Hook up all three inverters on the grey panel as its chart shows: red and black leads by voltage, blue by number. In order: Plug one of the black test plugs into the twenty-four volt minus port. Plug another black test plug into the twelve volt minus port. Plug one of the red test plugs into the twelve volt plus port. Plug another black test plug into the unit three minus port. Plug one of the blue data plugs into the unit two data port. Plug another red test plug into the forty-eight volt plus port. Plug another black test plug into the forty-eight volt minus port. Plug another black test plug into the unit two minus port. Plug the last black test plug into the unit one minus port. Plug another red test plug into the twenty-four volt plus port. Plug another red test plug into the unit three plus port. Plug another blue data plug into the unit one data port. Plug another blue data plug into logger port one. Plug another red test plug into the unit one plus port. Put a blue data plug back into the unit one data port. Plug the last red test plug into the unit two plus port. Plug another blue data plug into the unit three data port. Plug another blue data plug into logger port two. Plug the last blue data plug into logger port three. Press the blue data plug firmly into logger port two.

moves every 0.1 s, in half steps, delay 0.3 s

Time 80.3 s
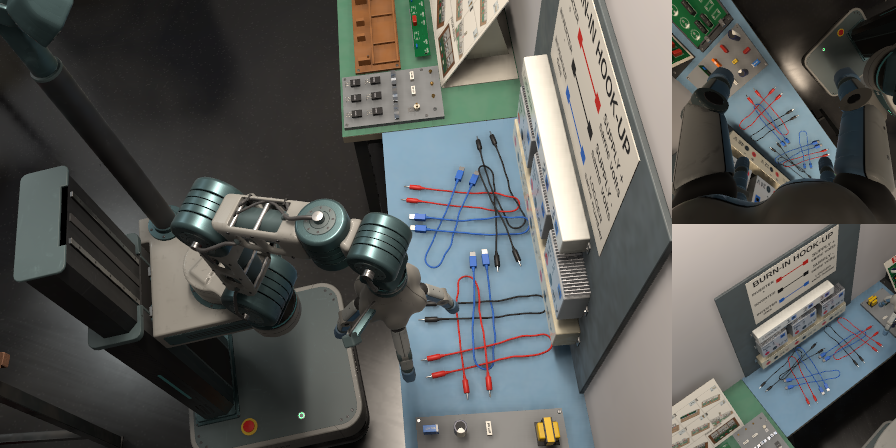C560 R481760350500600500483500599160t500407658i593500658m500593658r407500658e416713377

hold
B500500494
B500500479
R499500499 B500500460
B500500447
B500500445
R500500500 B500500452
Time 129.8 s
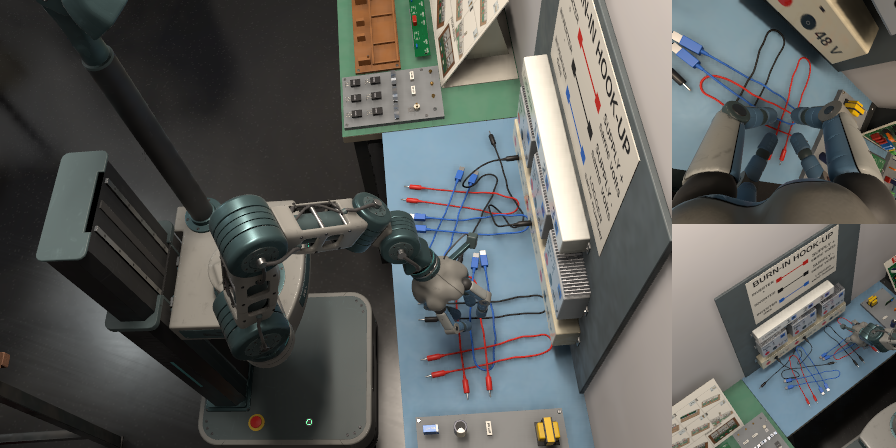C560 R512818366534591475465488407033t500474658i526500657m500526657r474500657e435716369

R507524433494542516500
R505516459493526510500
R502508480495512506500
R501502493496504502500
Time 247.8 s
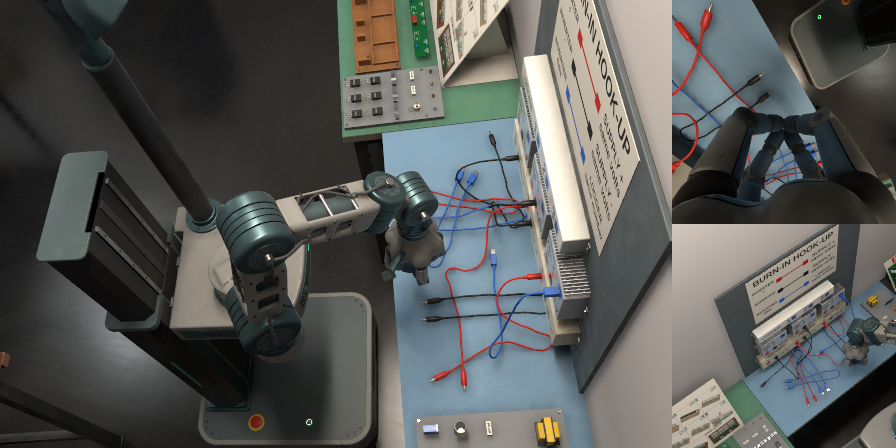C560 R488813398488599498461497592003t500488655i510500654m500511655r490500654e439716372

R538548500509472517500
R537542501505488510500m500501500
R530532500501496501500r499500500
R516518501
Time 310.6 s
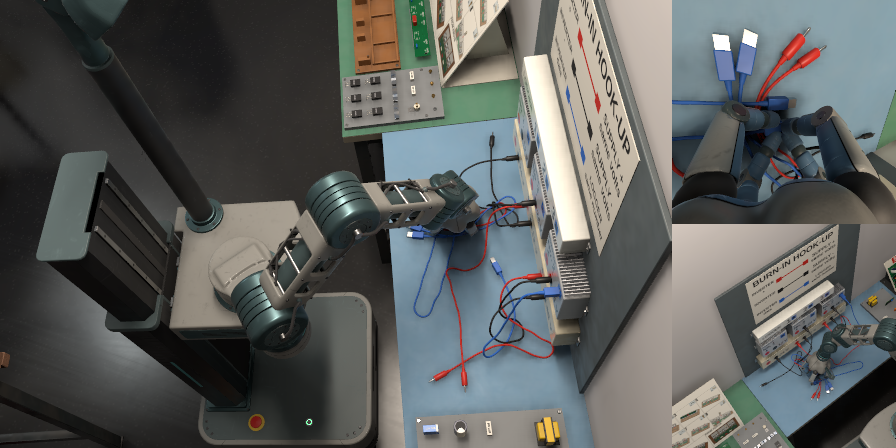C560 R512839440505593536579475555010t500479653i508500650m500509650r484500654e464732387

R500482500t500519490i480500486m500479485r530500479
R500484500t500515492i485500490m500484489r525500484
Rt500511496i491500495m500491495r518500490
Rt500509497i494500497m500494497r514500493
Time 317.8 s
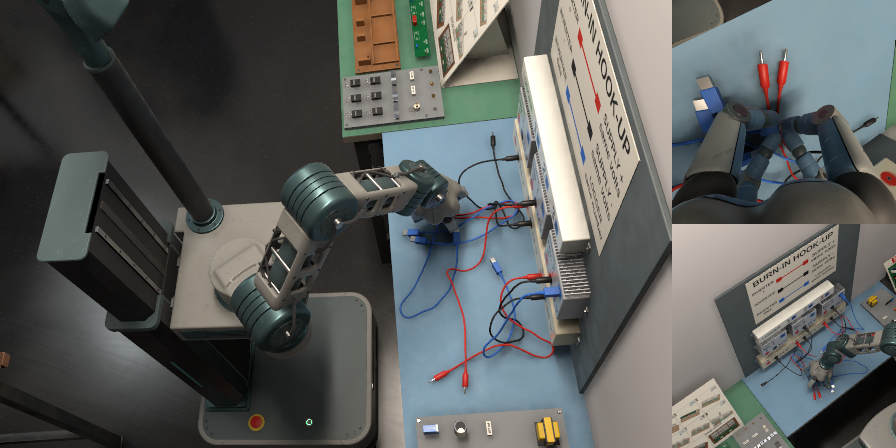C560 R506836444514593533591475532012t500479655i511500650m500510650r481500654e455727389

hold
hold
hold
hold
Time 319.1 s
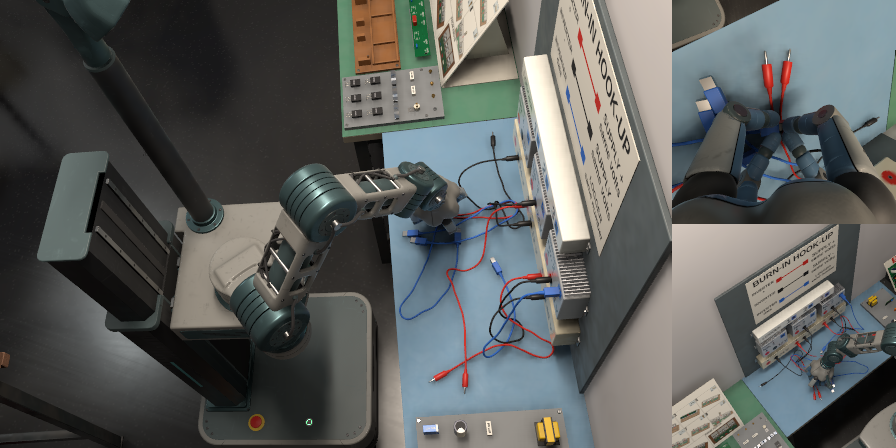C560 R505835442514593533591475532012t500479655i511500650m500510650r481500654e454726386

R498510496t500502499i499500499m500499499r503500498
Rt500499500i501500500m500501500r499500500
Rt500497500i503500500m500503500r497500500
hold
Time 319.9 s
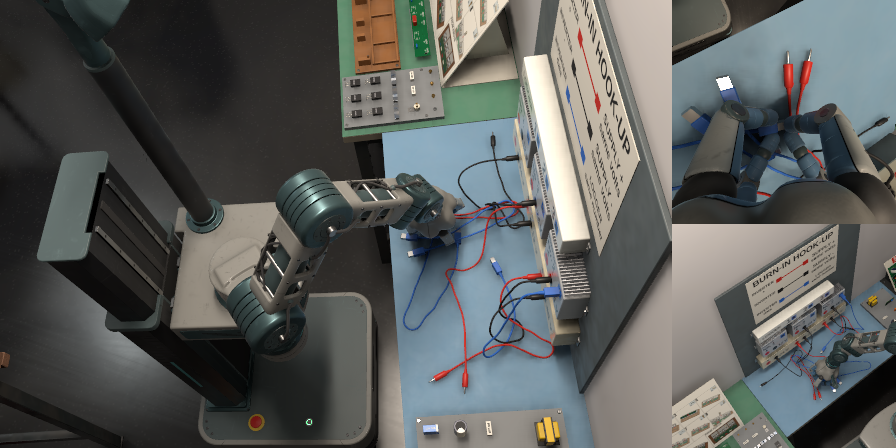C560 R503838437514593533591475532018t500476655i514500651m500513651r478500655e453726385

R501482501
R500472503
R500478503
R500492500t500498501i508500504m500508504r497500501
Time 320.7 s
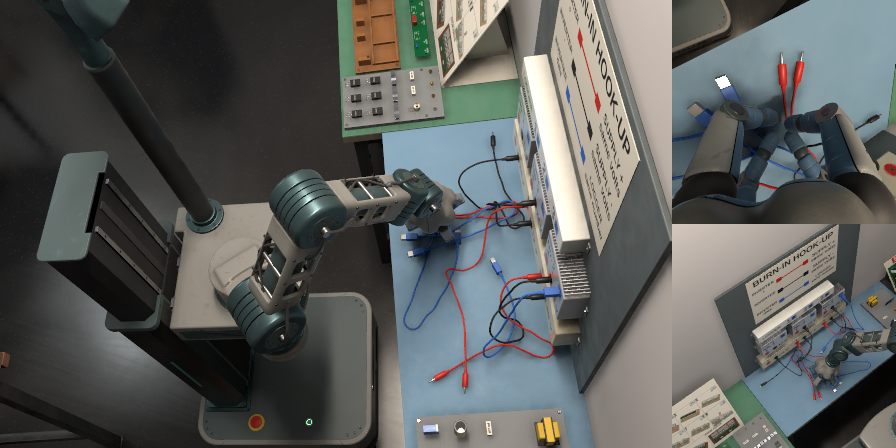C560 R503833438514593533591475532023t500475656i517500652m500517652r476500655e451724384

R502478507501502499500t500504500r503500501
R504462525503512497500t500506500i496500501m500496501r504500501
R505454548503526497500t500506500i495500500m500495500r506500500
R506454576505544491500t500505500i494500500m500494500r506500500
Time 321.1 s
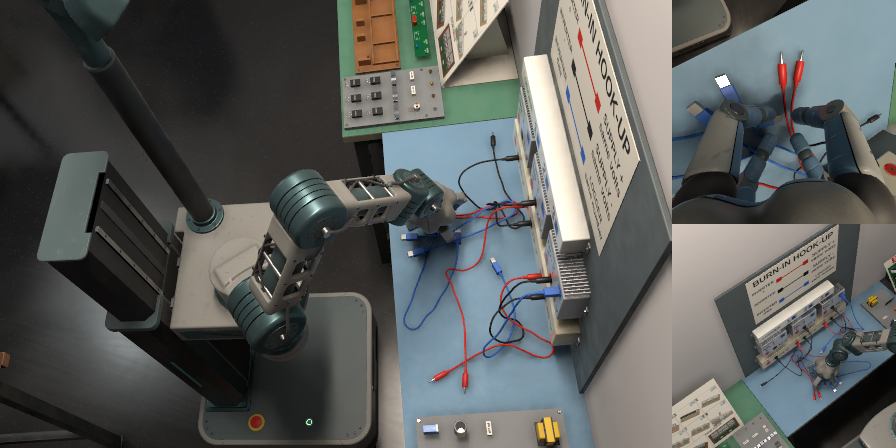C560 R503832438514593533591475532033t500474658i526500657m500526657r473500658e451723384

R506462597509560487500t500506500i494500500m500494500r506500500
R508470604513570485500t500506500i494500500m500495500r506500500
R516478604515572484500t500505500i494500500m500494500r506500500e490518583
R533492598512570481500t500506500i494500500m500494500r506500500
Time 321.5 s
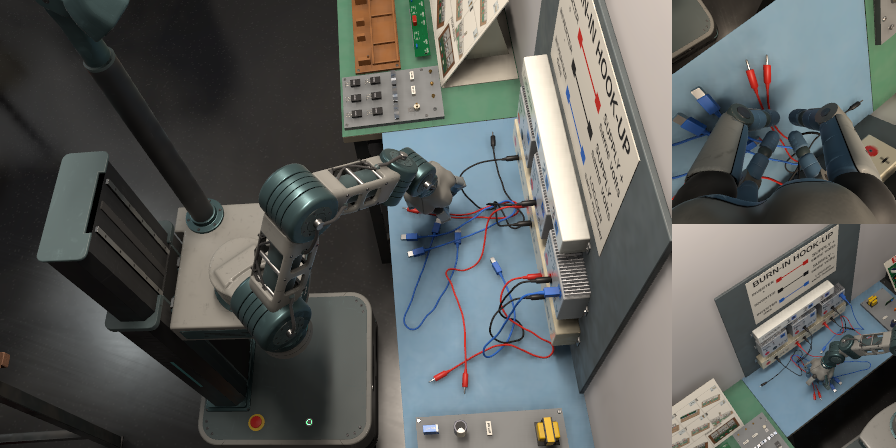C560 R505823450526591531595470509020t500480658i520500658m500520658r480500658e446721390

R552512588508570480500t500506500i494500500m500494500r506500500
R569526585505568477500t500506500i494500500m500494500r506500500
R576532580504568474500t500506499i494500499m500494499r506500499
R577536570504560474500t500503499i497500499m500497499r504500499
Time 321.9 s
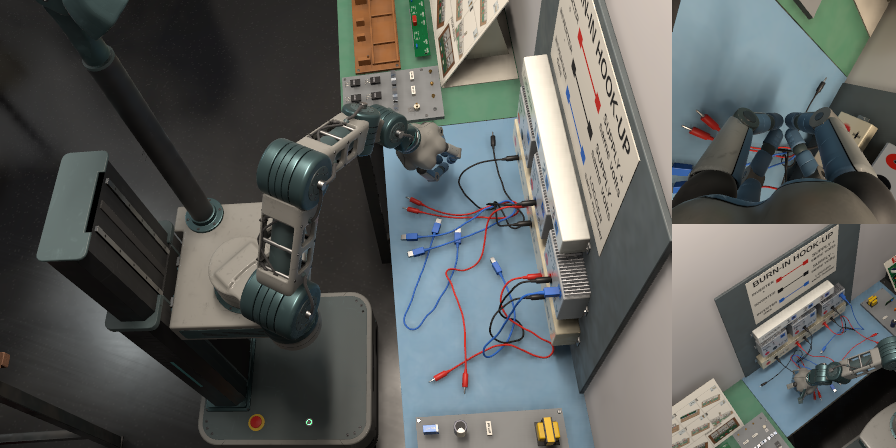C560 R509819468546586522586462465009t500486658i514500658m500514658r485500658e446724403

R578540557504548474500t500506497i492500496m500492496r508500496
R578542539502532480500t500506497r509500496
R576542521502514489500i492500496
R564536507503504494500r508500496
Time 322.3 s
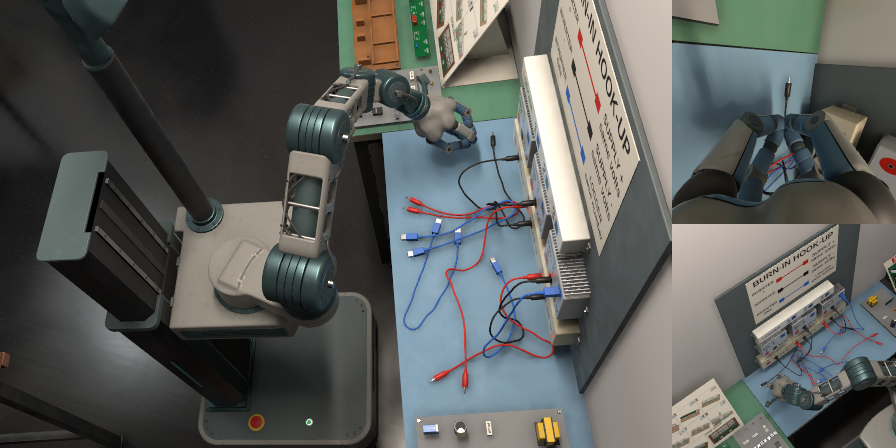C560 R526826485565576496551453428003t500490659i512500659m500511659r488500659e455745440

R547524499
R524516500
R511514499
R504514498t500505497i493500496r507500496
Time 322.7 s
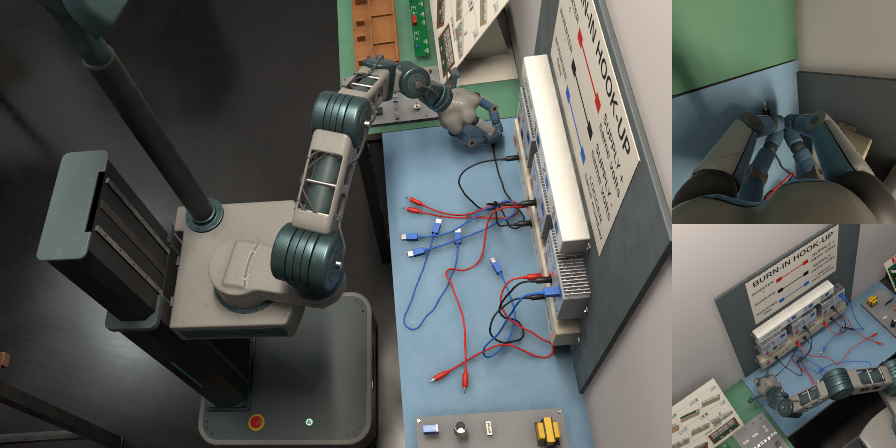C560 R540833489569571490539451422002t500490659i511500659m500511658r489500659e462754448

R501514499
R499512499
R496510499
R487510499r506500497
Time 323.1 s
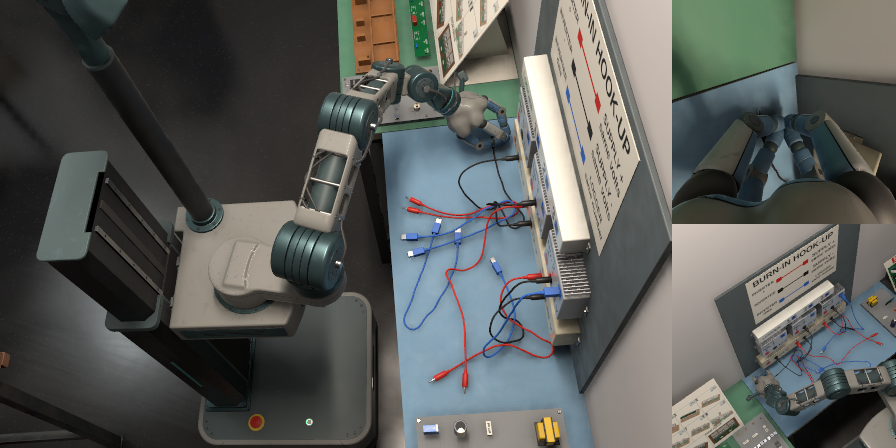C560 R543836489570571490539451422001t500490658i511500658m500511658r489500659e463756449

R472510498t500504498m500494497
R457508496t500510495i486500492m500486492r513500493
R449508497t500521487i469500479m500469479r530500479e473498494
R444508493t500530477i457500462m500457462r543500462e470500494
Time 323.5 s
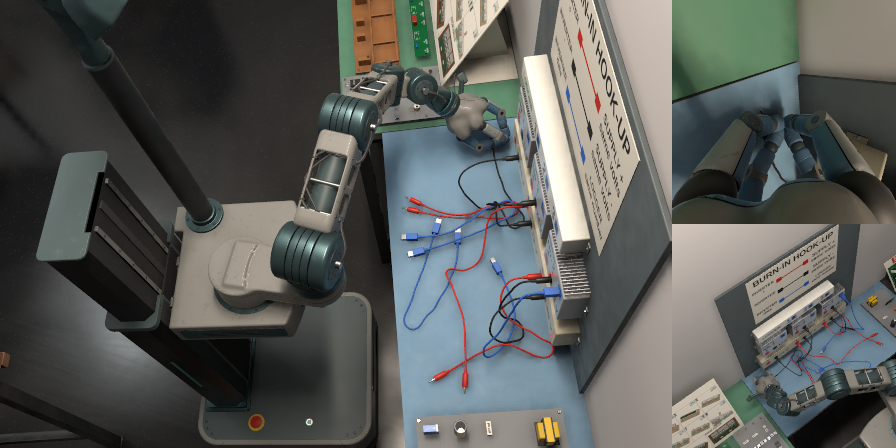C560 R541837489570571490539451422001t500490658i511500658m500511658r489500658e462756449

R443510491t500531476i456500460m500456460r544500460
R444510490t500530477i456500461m500457461
R447508487r544500461
R447508487
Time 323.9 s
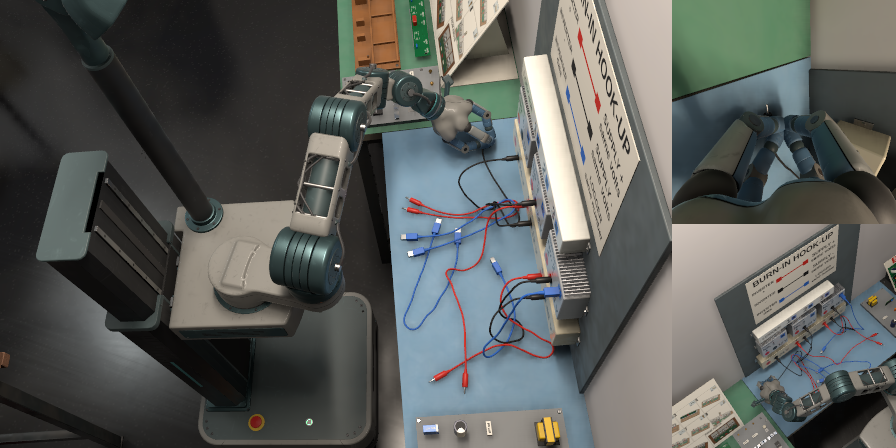C560 R531837488570570491539451422000t500492657i510500657m500508657r490500657e456754447

R453508487
R466504490
R486490495
R498472496t500527481i460500466m500461466r540500466
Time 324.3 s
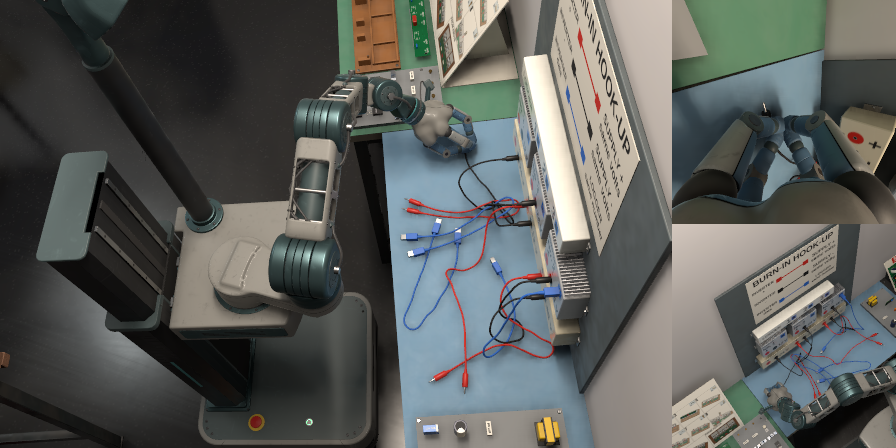C560 R522837487571570491539451422000t500493657i510500657m500508657r491500657e451752445

R496450496t500512490i477500483m500478483r523500483
R491452495t500495499i501500497m500502497r499500497
R496474496t500489501i510500500m500511500r490500500
hold
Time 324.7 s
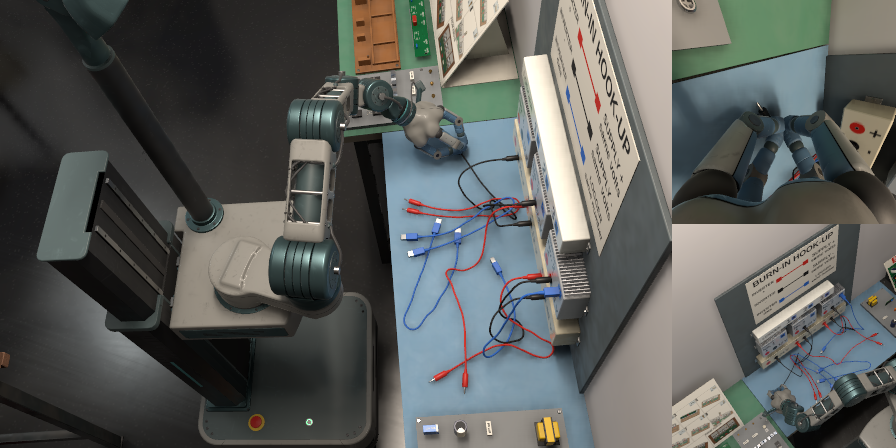C560 R518833485570571491539451422000t500492657i510500657m500508657r490500657e448747442

hold
hold
R503500503495494506500t500499500
R504500504489484512500t500498500i501500500m500501500r499500500
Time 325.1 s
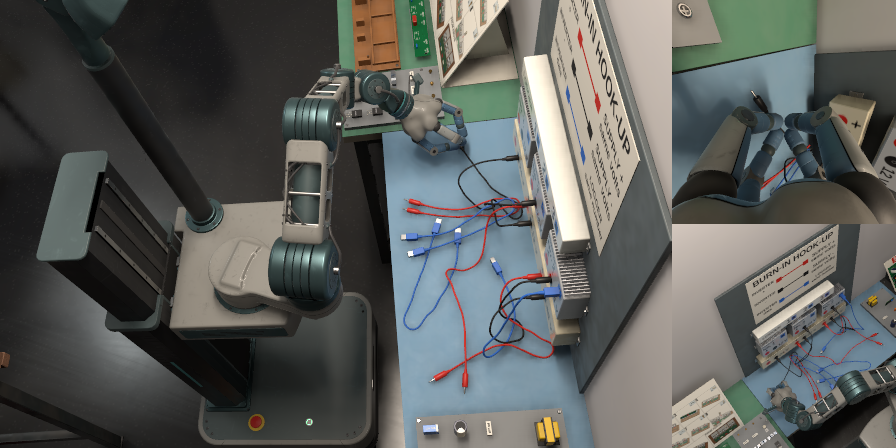C560 R517828485570571490539451422016t500482657i518500657m500517657r482500657e448745441

R507498507484472518500m500501500
R510498509478458524500t500498500i502500500m500502500r498500500
R516496512475444531500
R518498513473432535500t500499500i502500500m500502500r498500500
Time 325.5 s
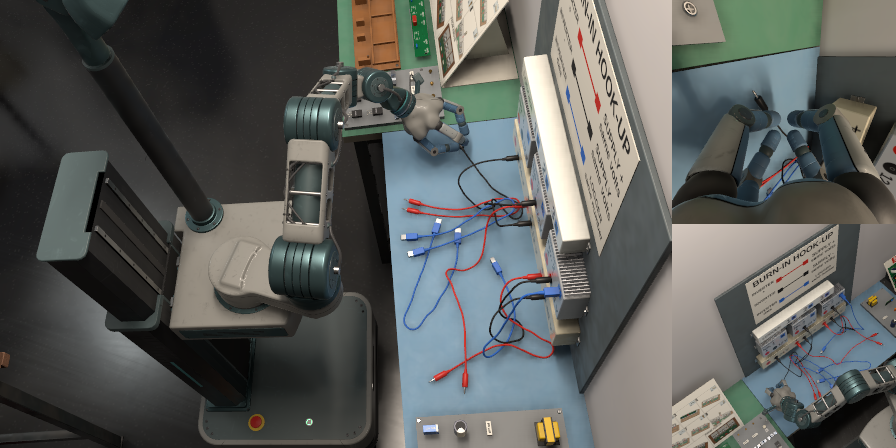C560 R517828485568573491545450426020t500481658i520500657m500519657r480500657e449744441

R516496515475424537500t500499500
R513496515477420534500t500498500i502500500m500502500r498500500
R512496514484416532500
R510498512490414529500t500498500i502500500m500502500r498500500e549506467
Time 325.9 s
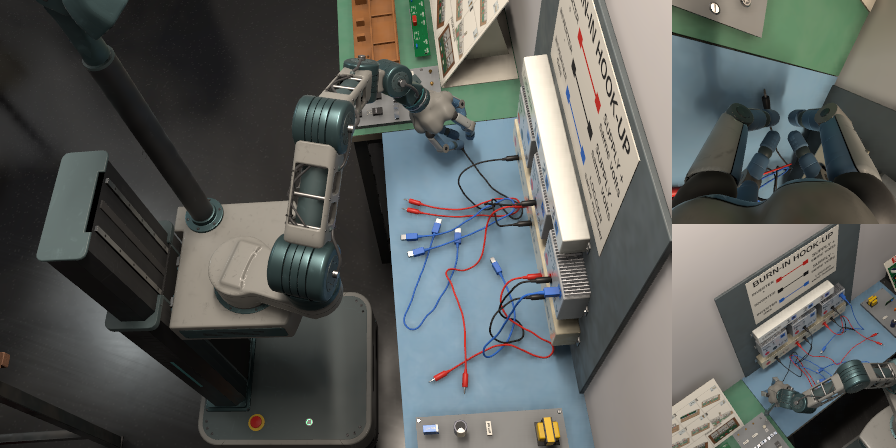C560 R520828488550586502581453466024t500478658i522500657m500521657r478500657e458738434

R510494509496414526500
R508494510501412523500t500498500i502500500m500502500r498500500
R508496510508412521500
R507496507512416519500m500502500r498500500
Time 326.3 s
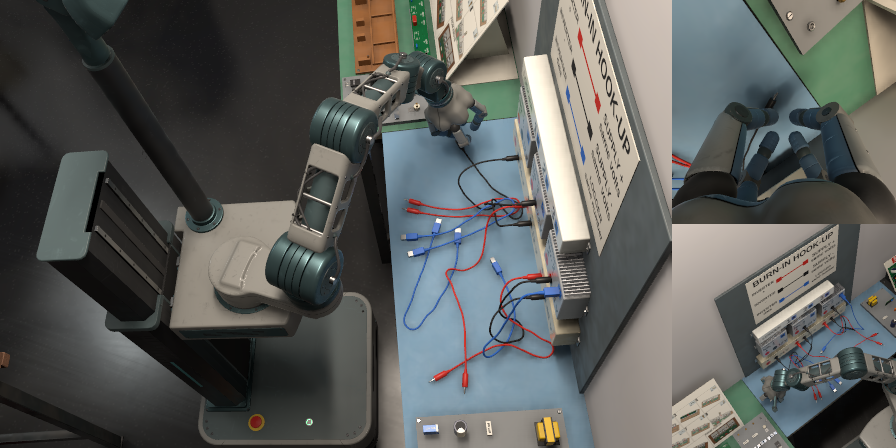C560 R522828491526596514593471525028t500476658i524500657m500523657r477500657e467738428

R506496503513426515500i501500500r499500500
R506496500515438511500
R503498500515456508500
R503498500512472505500
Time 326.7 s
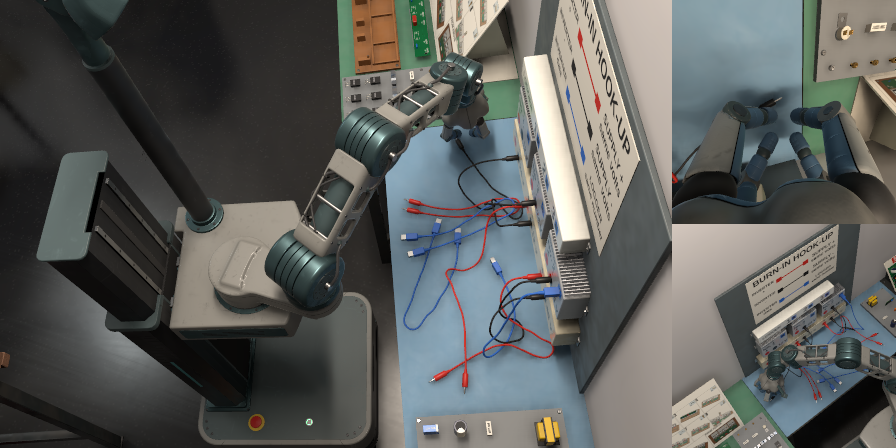C560 R522827493500596527565480573031t500475658i525500657m500525657r475500657e479743424

R501500501506486503500
hold
hold
hold
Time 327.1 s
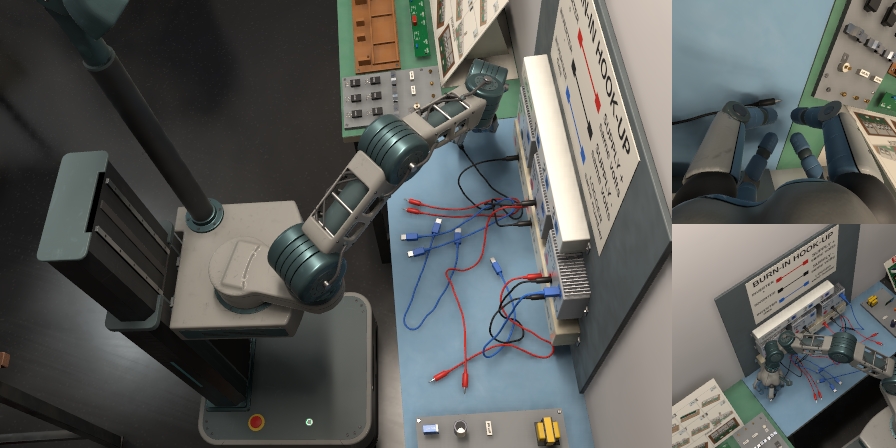C560 R523826493488594533542475587032t500475658i526500657m500526657r474500658e485746423

hold
R493516493510498504500
R484534485519498509500
R481546480523500510500e509526457
R482548484522500509500e511530464
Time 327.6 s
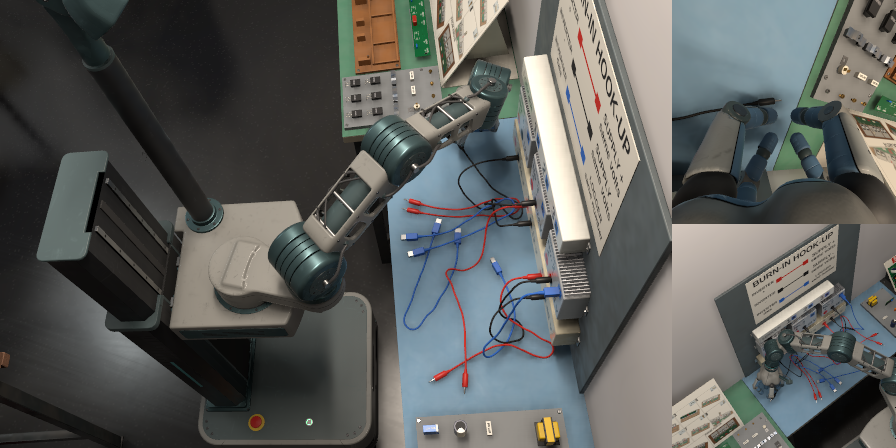C560 R523826494487593534542474587032t500475658i526500657m500526657r474500658e486746422

R490542491516500506500
R496534496
R499518499
hold
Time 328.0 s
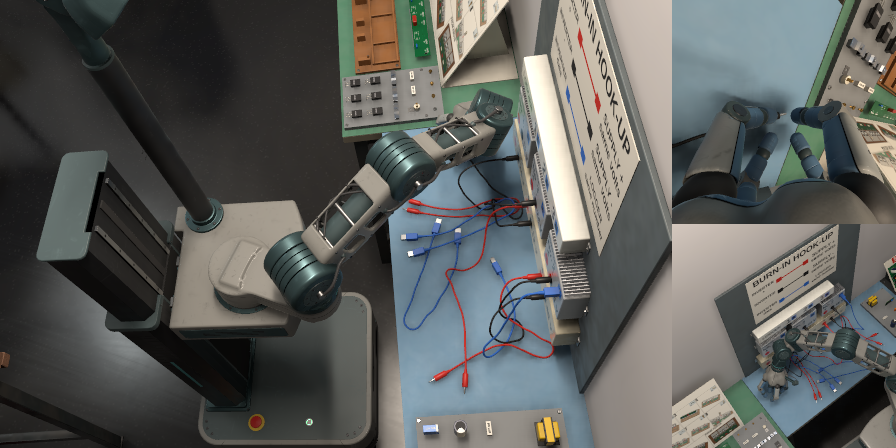C560 R519835491481586547543465583032t500475658i526500657m500526657r474500658e488751416

Rt500502500i494500498m500494498r504500499
Rt500510496i482500492m500482492r516500493
Rt500517491i471500484m500472484r526500485
Rt500515492i475500486m500475486r524500486
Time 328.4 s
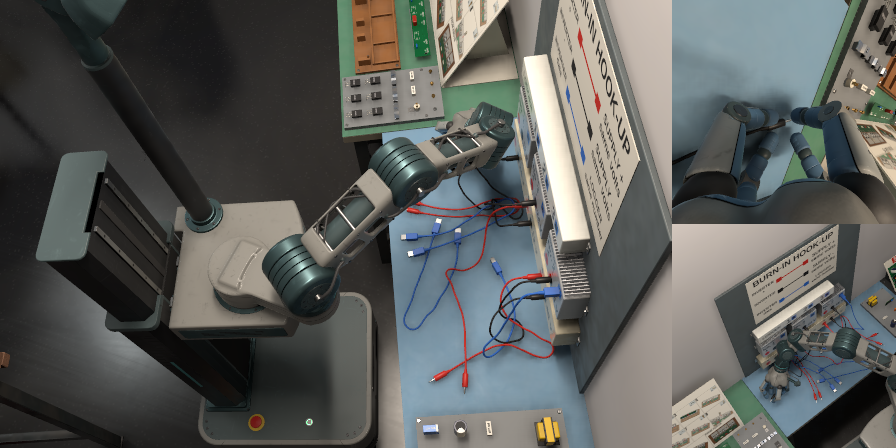C560 R519837490481585548543463582030t500477656i526500657m500526657r477500656e488752415

Rt500521487i473500480m500473480r531500478
R499502501
Rt500515492i482500488m500482488r523500485
R500504500t500511495i486500492m500486492r519500488
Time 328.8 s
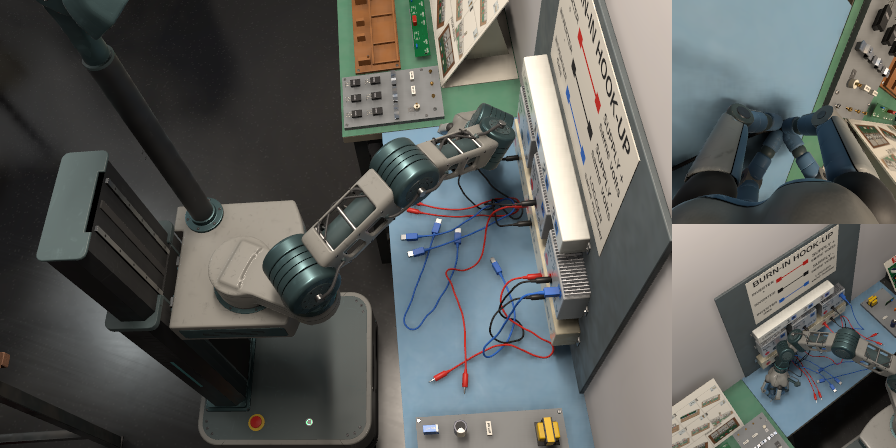C560 R519839490481586548544464582006t500485653i509500650m500510650r487500652e488753415

Rt500514492i482500488m500482488r523500484
Rt500517490i478500484m500478484r527500480
Rt500519487i475500480m500474480r531500476
R500500500t500520486i473500478m500473478r532500474
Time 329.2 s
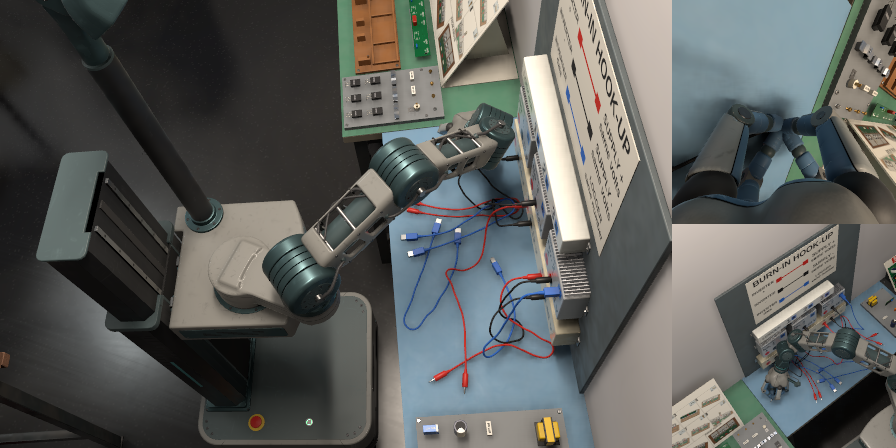C560 R519838490481585548543463582004t500486653i508500651m500509651r487500653e488753415

R500496500
R500492500
R500482500t500516491i479500485m500479485r526500481
R500470500t500511494i486500490m500485490r520500487
R500464500t500506497i494500496m500493496r512500493
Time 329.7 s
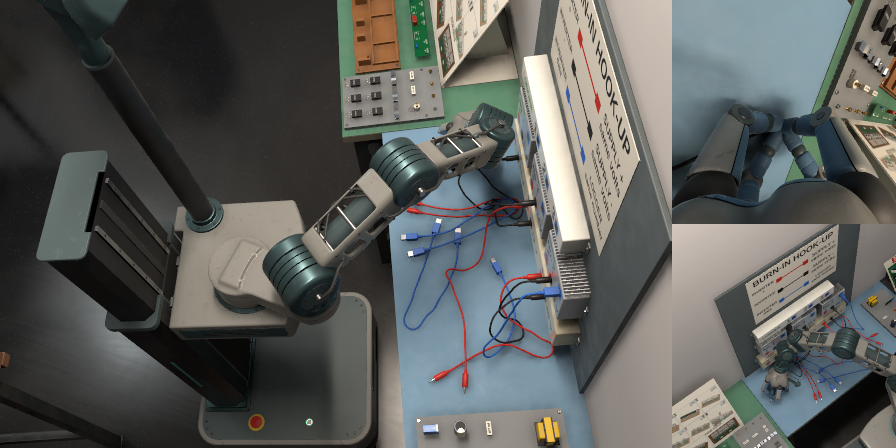C560 R519838490481586548543464582004t500486653i508500650m500509650r487500653e488752415

R500466500t500505498i494500497m500494497r511500494
R500476500m500493496
hold
hold
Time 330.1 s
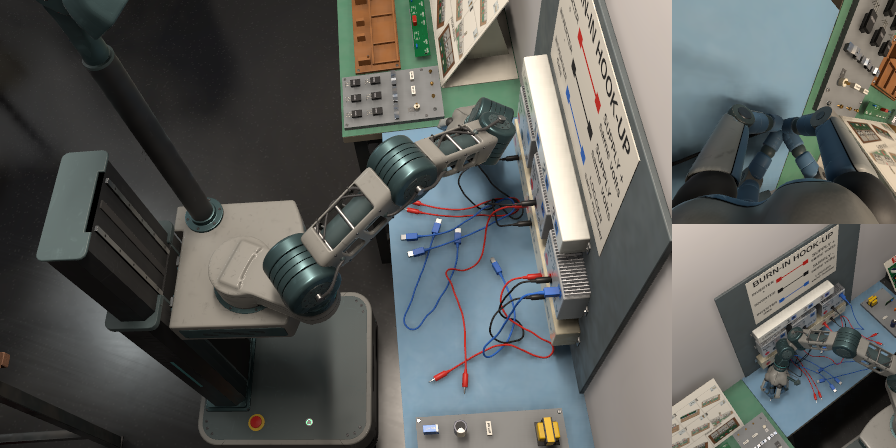C560 R519832490481585548543463582005t500486653i509500651m500510651r487500653e487749415

hold
hold
R500490497499510499500
R500478494499526499500
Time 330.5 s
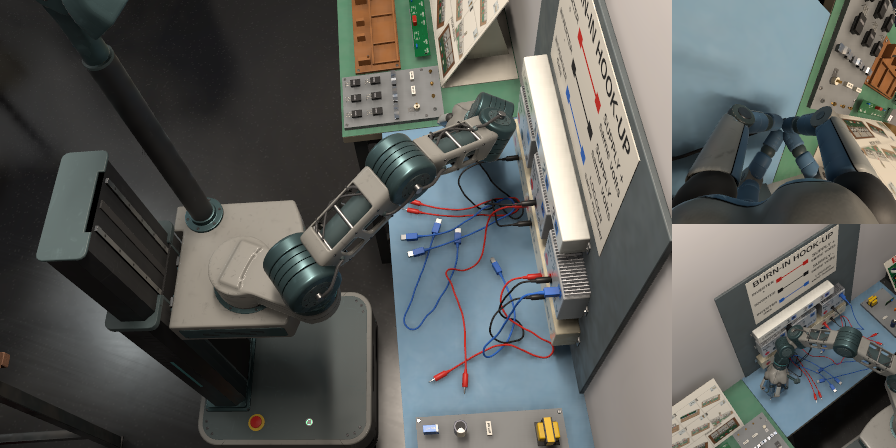C560 R519830490481586548544464582006t500485654i509500652m500510651r487500653e487748415

R499460489500548497500t500508496i491500494m500490494r514500492
R498446485501566496500
R498434479507578495500t500511494i486500491m500486491r518500489
R499432475511582497500t500514492i483500488m500482488r522500485
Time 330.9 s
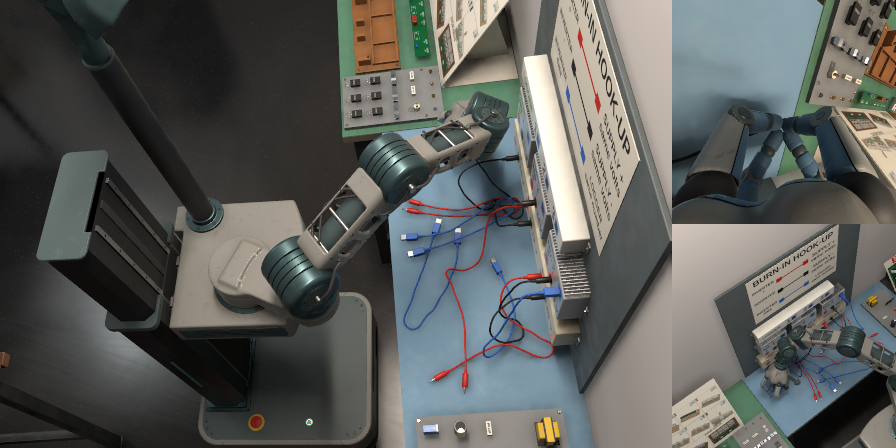C560 R519826490490586550557464573006t500485654i509500652m500510651r487500653e481742411

R506436467510584498500t500517490i479500485m500478485r525500482
R512442463506582500500t500519488i476500481m500475481r529500478e427460474
R519450455499582499500t500522485i473500477m500472477r532500473
R524458446494584497500r532500474
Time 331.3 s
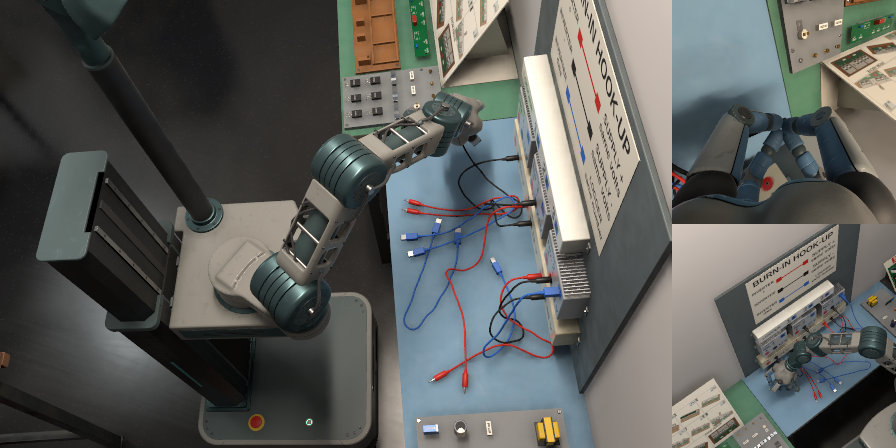C560 R520812484522582552587459528005t500485654i508500651m500510651r487500653e462728403

R526462445493584493500i474500478
R526464445497584489500m500473478
R529466448501578484500
R530472452503570479500
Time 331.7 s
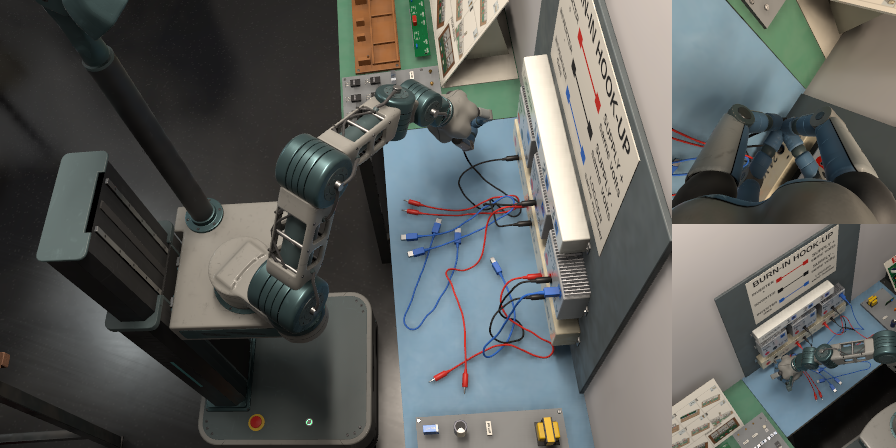C560 R525804475546582533589458481005t500485654i508500650m500509651r488500653e453723401

R535482467506556478500
R537492483509540481500
R534500493506526487500
R524506497504514493500
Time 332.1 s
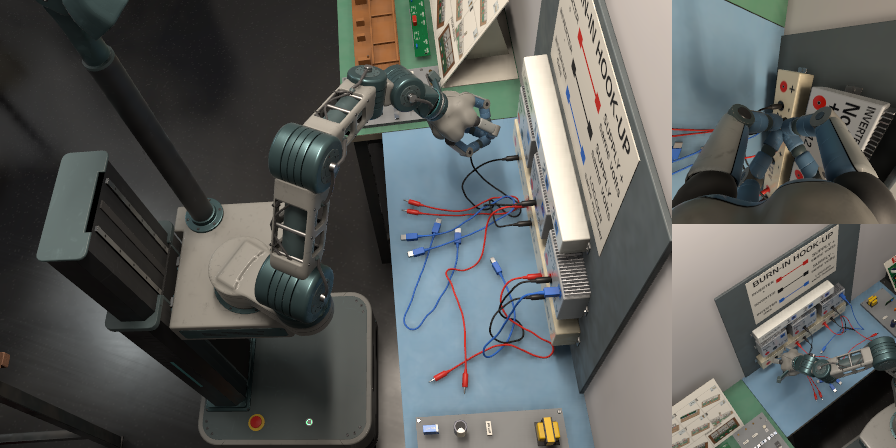C560 R532797462567574503559450436005t500485654i508500650m500509651r488500653e450723409

R513504501501506496500t500520487i476500481m500475481r529500477
Rt500515491i483500488m500482487r523500484
Rt500510494i490500493m500489493r515500490
Rt500507497i495500497m500494497r510500494
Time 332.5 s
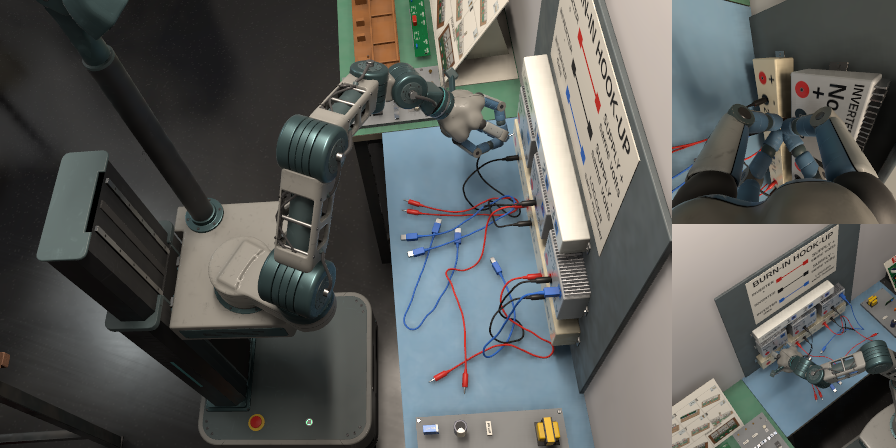C560 R538797461572570497547449427005t500485654i508500650m500509651r488500653e452726414

Rm500493496
hold
hold
R506498500502508507500
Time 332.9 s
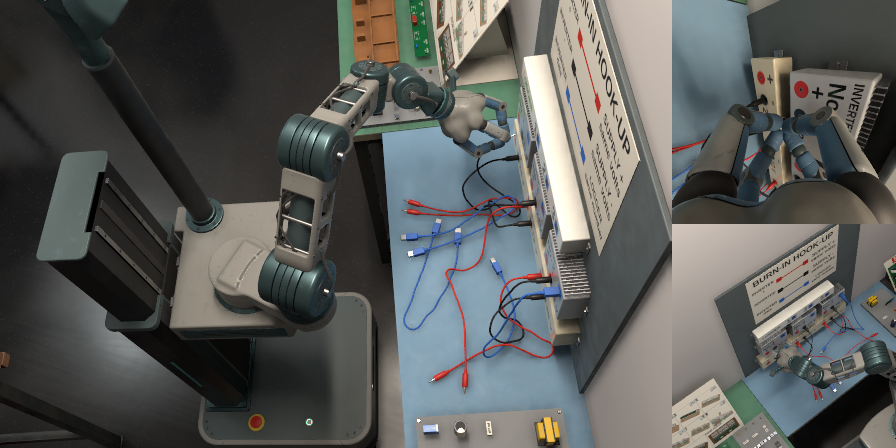C560 R538797461572570497546449428006t500485654i509500651m500510652r487500653e452726414

R513496501502514513500
R516496504501512511500
R513498501499508507500
R510498498500504503500
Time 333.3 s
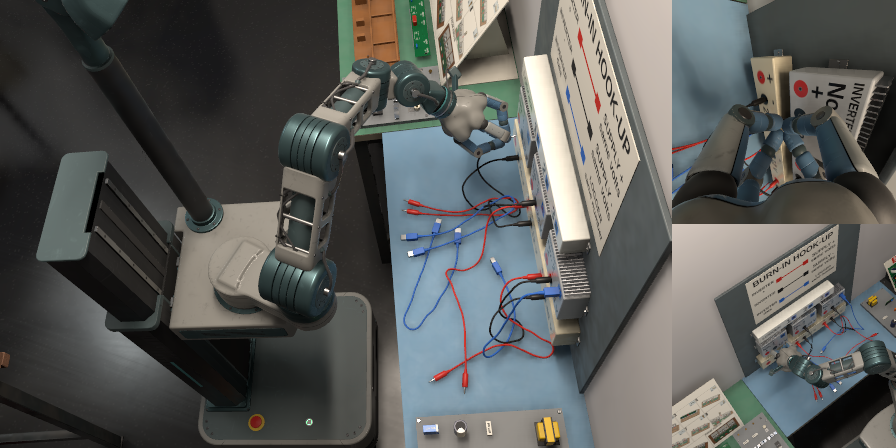C560 R539796461570572495545451426006t500485654i509500651m500510652r487500653e453726415

R507498501
R507496501502500510500
R506492500502500518500
R507492498503500524500t500508495i491500494m500490494r513500491
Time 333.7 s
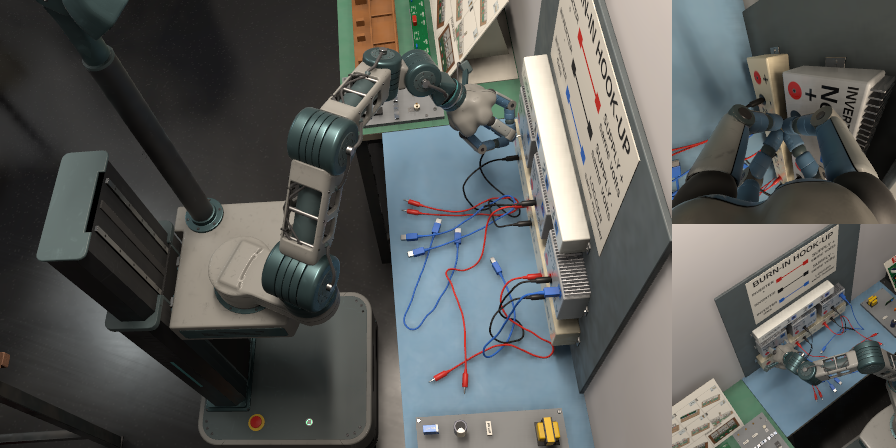C560 R541796461566575492544453423006t500485654i509500651m500510652r487500653e457727418

R506492500504500522500t500507496i492500495m500491495r512500493
R507490501502500515500t500510495i489500493m500488493r515500490
R504488501t500512493i485500490m500484489r520500487
R506490500t500515491i481500487m500480486r523500484
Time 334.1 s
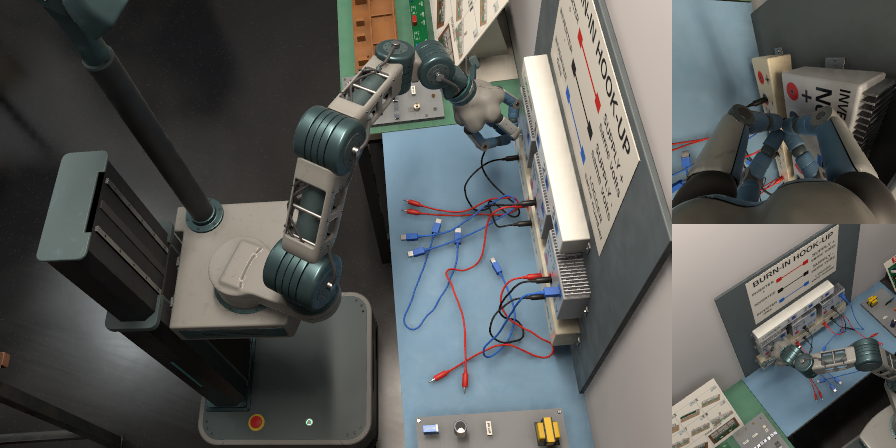C560 R542795461554584493550462422006t500485654i509500651m500510652r487500653e460727418

R507496498t500518488i478500483m500477482r527500479
Rt500521486i475500480m500473479r531500476
R507500498t500522485i474500478m500472477r532500474
R507500498501502496500
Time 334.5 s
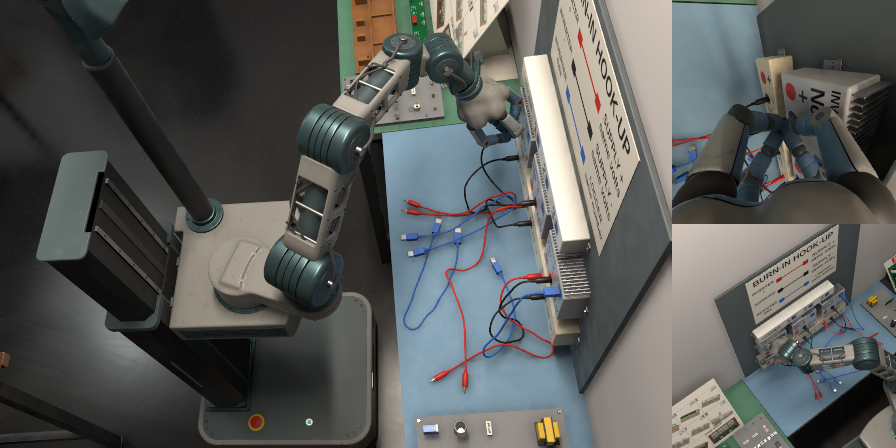C560 R542794462551585494552463423006t500485654i508500651m500510651r487500653e461727418

R507500501501502490500
R507498501499502489500
R506498500499500489500
R504498498499500489500
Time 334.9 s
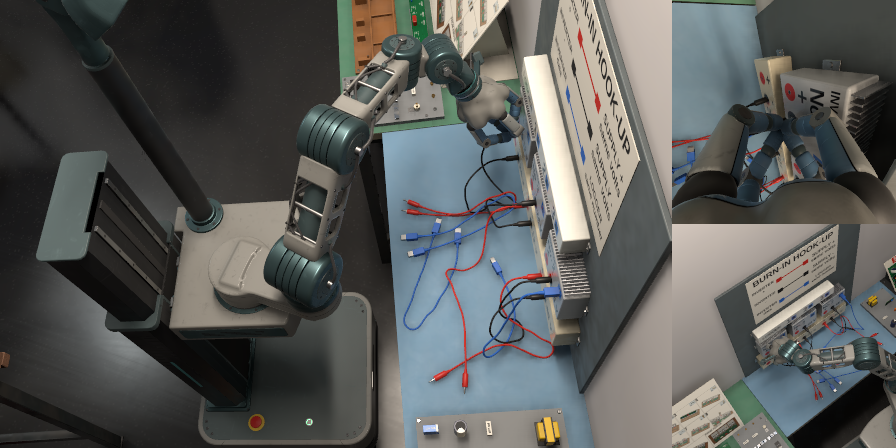C560 R542794462553584494551462423005t500485654i507500650m500510651r488500653e461727418

R504498498498500490500
hold
R504496501501500496500
hold
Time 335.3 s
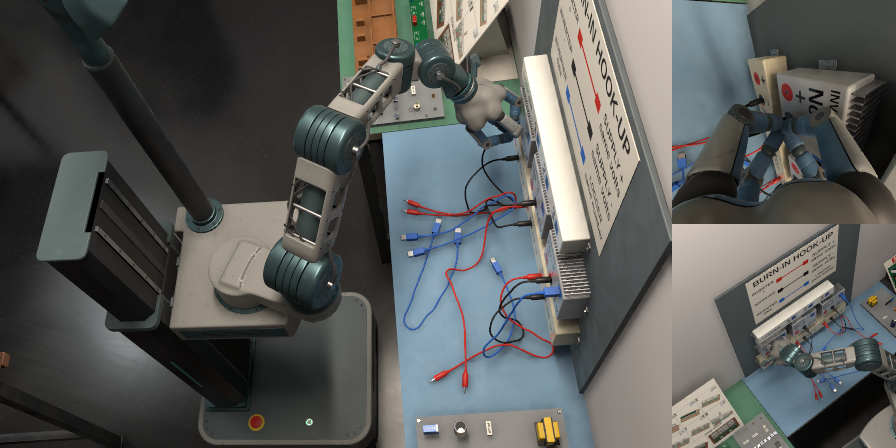C560 R543794462559580493548457423005t500485654i507500650m500509651r488500653e459727418

hold
hold
R503498500
hold
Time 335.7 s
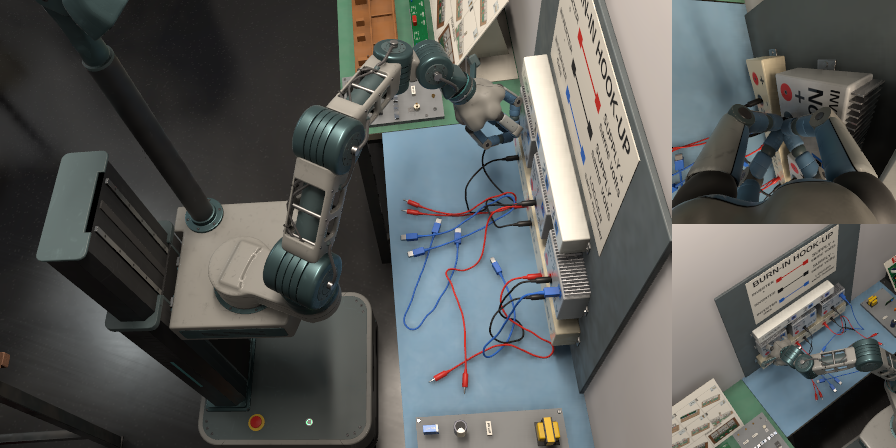C560 R543794462560580493548457423005t500485654i507500650m500510651r488500653e459727418

hold
hold
R506498500
R507498498
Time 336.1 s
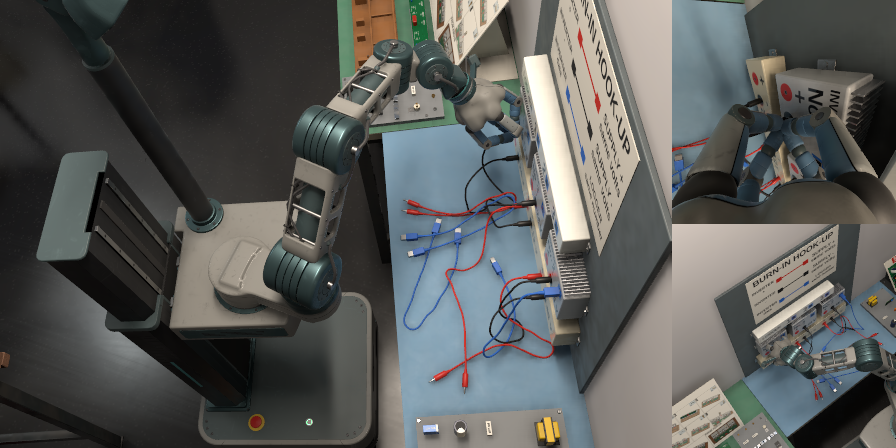C560 R543794462560579493547457423005t500486653i507500650m500510651r488500653e459727418

hold
R507496501t500520486i475500479m500473478
Rt500514492i483500488m500481487r523500484
R506498500t500501500i501500500m500498500r505500497
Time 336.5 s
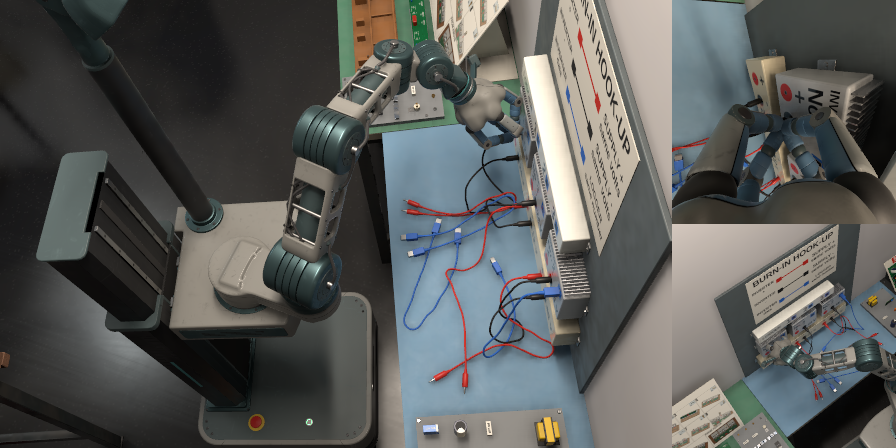C560 R543794462560580493548457423004t500486653i507500650m500510651r488500653e459727418

Rt500491505i514500507m500512506r491500504
R501500499500500494500t500490505i515500507m500513506r488500504
R490506499500496476500t500489505i516500507r487500505
R479514500501492455500t500493502i516500505r489500503e454508485
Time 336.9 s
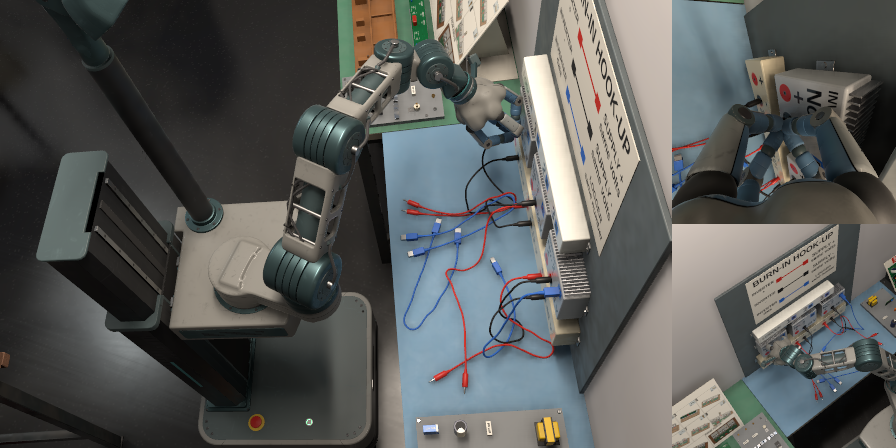C560 R543794462560579493548457423008t500485654i510500652m500512653r487500654e459727418

R470520497498486434500t500499501i515500505m500505502r497500501
R464526497495484422500t500501499r501500499
R466524502496486424500t500502499i499500500m500501500r503500499
R472520504497488435500i495500498
